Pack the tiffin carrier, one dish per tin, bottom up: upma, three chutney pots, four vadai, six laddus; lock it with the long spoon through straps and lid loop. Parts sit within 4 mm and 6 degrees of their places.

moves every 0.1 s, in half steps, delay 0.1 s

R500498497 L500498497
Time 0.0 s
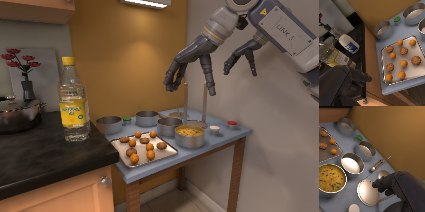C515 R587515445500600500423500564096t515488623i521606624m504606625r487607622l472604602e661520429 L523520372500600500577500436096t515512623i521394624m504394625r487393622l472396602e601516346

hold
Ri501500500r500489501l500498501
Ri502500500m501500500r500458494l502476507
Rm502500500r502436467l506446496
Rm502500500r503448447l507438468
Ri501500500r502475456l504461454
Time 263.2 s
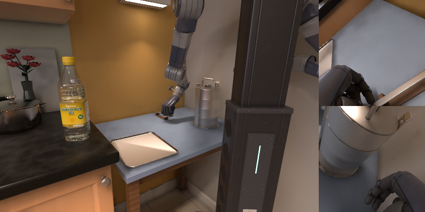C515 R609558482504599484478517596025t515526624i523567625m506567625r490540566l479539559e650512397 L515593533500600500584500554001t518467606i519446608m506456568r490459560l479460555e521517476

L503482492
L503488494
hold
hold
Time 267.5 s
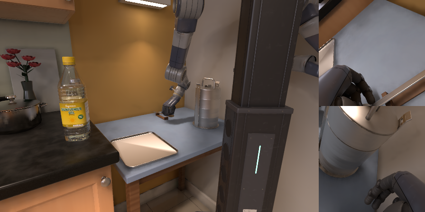C515 R609558482504599484478517596025t515526624i523567625m506567625r490540566l479539559e650512397 L516593531500600500584500554000t518466607i519446608m506459568r490460572l478461557e521518474

L500494497
L500494497
L500492497
hold
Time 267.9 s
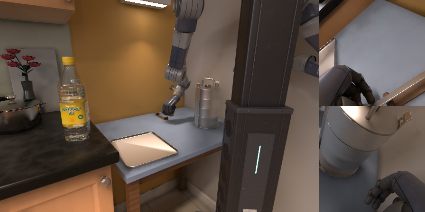C515 R609558482504599484478517596025t515526624i523567625m506567625r490540566l479539559e650512397 L516592531500600500584500554000t518466607i519446608m506459568r490460572l478461557e521518474

L500494497
L500494497
L501494499
L503494497e493498498
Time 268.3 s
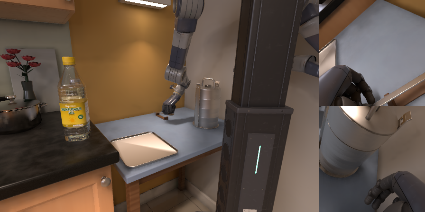C515 R609558482504599484478517596025t515526624i523567625m506567625r490540566l479539559e650512397 L516591531500600500584500554000t518466607i519446608m506459568r490460572l478461557e521518473

L501494496
L500494497
hold
hold
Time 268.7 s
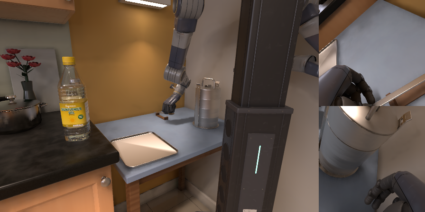C515 R609558482504599484478517596025t515526624i523567625m506567625r490540566l479539559e650512397 L516590531500600500584500554000t518466607i520446608m506459568r490460572l478461557e520518473

hold
Lm500501501r500501501l501501501
Lr499499503
Lm500501501
Lm500501501r499499503l501501501
Lr500499503
Lm500501501r500499503
Lm500501501r500499503l500501501
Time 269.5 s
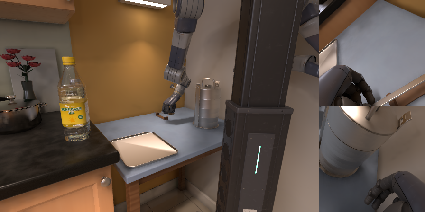C515 R609558482504599484478517596025t515526624i523567625m506567625r490540566l479539559e650512397 L516590531500600500584500554000t518466607i520446608m506461569r489459577l480462559e520518473

Lr500499503
hold
hold
Lm500501501r501502500l501501501
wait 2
Lm500501501r500502500l501500501
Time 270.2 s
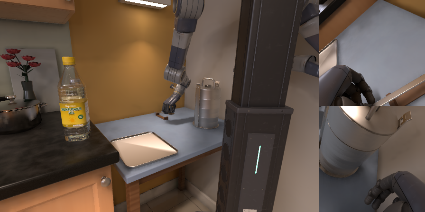C515 R609558482504599484478517596025t515526624i523567625m506567625r490540566l479539559e650512397 L516590531500600500584500554000t518466607i520446608m506462571r490460579l480464561e520518473

Lr500502500
Lm500501501r500502500
hold
hold
hold
Lm500501501r500501501l500501501
hold
Lm500501501r500501501
Lm500501501r500501501l500501501
Lm500501501r500500502
Lm500501502
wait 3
Lr500499503l501500501
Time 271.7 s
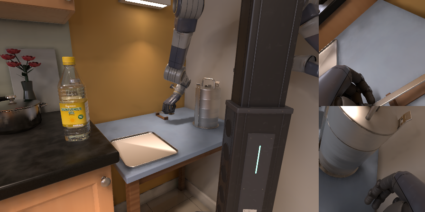C515 R609558482504599484478517596025t515526624i523567625m506567625r490540566l479539559e650512397 L516590531500600500584500554000t518466607i520446608m506466576r490463582l481466564e520518473

Lr499498503
Lr499498503
Lr499498503l500501501
Lr499498503
Lr500498503l500501501
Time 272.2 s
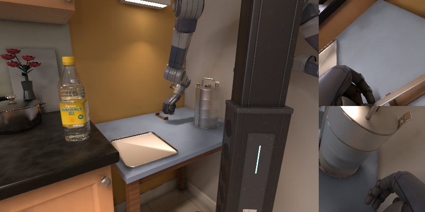C515 R609558482504599484478517596025t515526624i523567625m506567625r490540566l479539559e650512397 L516590531500600500584500554000t518466607i520446608m506466576r489461587l482466565e520518473

Lr500498503l500500501
Lr500498503l500500502
Lr500498503
Lr500498503
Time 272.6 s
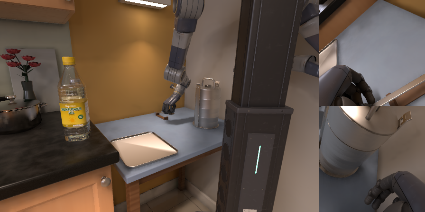C515 R609558482504599484478517596025t515526624i523567625m506567625r490540566l479539559e650512397 L516590531500600500584500554000t518466607i520446608m506466576r489458590l482467567e520518473

Lr500498503
hold
Lr500502500l501501501
Lr500497503
Lr500497503
Lr500497503
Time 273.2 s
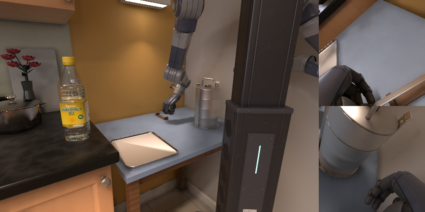C515 R609558482504599484478517596025t515526624i523567625m506567625r490540566l479539559e650512397 L516590531500600500584500554000t518466607i520446608m506466576r489457594l482468568e520518473

Lr500497503
Lr500497503
Lr500497503
Lr500497503
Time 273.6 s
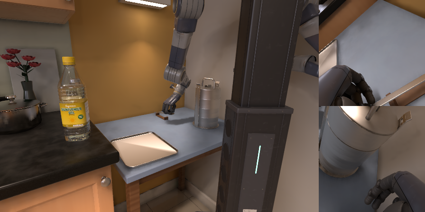C515 R609558482504599484478517596025t515526624i523567625m506567625r490540566l479539559e650512397 L516590531500600500584500554000t518466607i520446608m506466576r489452598l482468568e520518473

Lr500497503
Lr500497503
hold
hold
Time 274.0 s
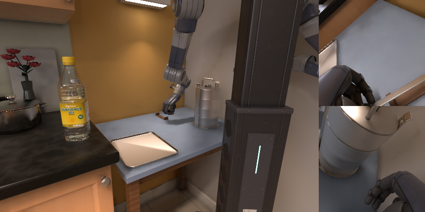C515 R609558482504599484478517596025t515526624i523567625m506567625r490540566l479539559e650512397 L516590531500600500584500554000t518466607i519446608m506466576r489449602l482468568e520518473

L500486497
L501476496
L502472493
L503472492501500501500
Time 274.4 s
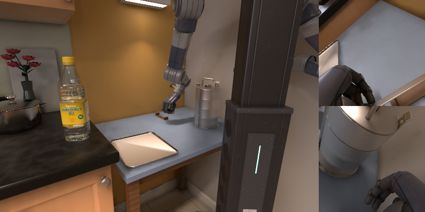C515 R609558482504599484478517596025t515526624i523567625m506567625r490540566l479539559e650512397 L516587530500600500584499554000t518466607i519446608m506466576r489448602l482468568e520518472

L503472494
L501474496
L501484496
hold
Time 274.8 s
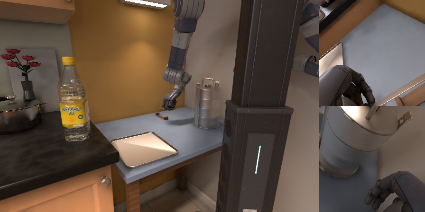C515 R609558482504599484478517596025t515526624i523567625m506567625r490540566l479539559e650512397 L517581529500600501584500554000t518466607i519446608m506466576r489448603l482468568e519519470

hold
hold
L497490497500510500500
L493480493501520501500
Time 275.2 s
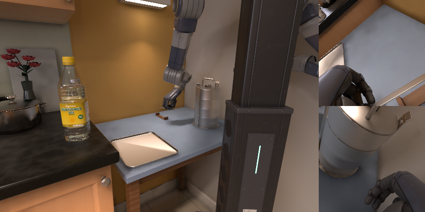C515 R609558482504599484478517596025t515526624i523567625m506567625r490540566l479539559e650512397 L517581529500600501584500554000t518466607i519446608m506466576r489448603l482468568e519519470

L487472493503526503500
L483468494501532504500
L482466498501536504500
L480468500503538506500
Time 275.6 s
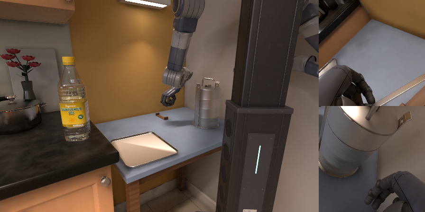C515 R609558482504599484478517596025t515526624i523567625m506567625r490540566l479539559e650512397 L514575528498600502594501534000t518466607i519446608m506466576r489448603l482468568e518522463

R500500500 L479470501503536506500
L480470502504536504500
L479470504504536504500
L479470504504536504500
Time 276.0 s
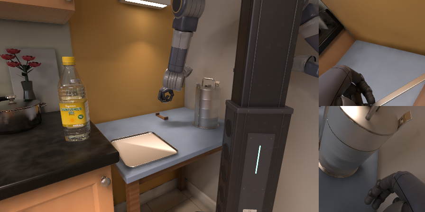C515 R609558482504599484478517596025t515526624i523567625m506567625r490540566l479539559e650513397 L509568529496600505600504506000t518466607i519446608m506466576r489448603l482468568e518524454

L479470504503536503500
L479472504503536503500
L479472504504536504500
L479472504506536503500
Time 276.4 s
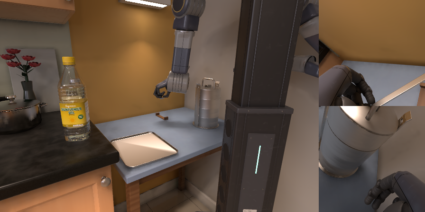C515 R609558482504599484478517596025t515526624i523567625m506567625r490540566l479539559e650513397 L504562531496600508598506479000t518466607i519446608m506466576r489448603l482468568e521525445

L479474504506536503500
L479474504506538503500
L479474504504538501500
L477474505504536501500
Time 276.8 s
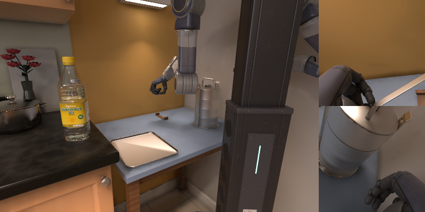C515 R609558482504599484478517596025t515526624i523567625m506567625r490540566l479539559e650513397 L500556532497599513588509453000t518466607i519446608m506466576r489448603l482468568e529526437

L479474507506536500500
L480474505506536500500
L479474504507536502500
L477474505506536500500
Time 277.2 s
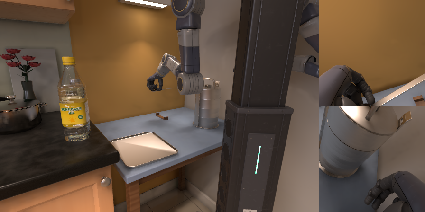C515 R609558482504599484478517596025t515526624i523567625m506567625r490540566l479539559e650513397 L495551534501599517572511431000t518466607i519446608m506466576r489448603l482468568e533525434

L479476507504538501500
L479476507504538501500
L480478505504536499500
L480478505504534499500
